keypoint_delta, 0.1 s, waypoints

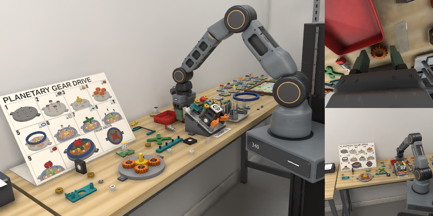R 73 451 1329, 1 100 0, 79 -1 62, 54. Base. Camera 482, -2 29 96, 100 7 0

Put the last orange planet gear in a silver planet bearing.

R500510500 B500500500
